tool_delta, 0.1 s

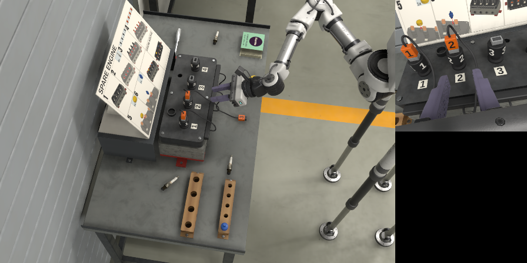R 61 1442 955, -88 46 11, 12 -1 99, 34. Base. Camera 1681, 0 87 48, 100 0 0

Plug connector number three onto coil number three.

R484511485502468499500 B500500500
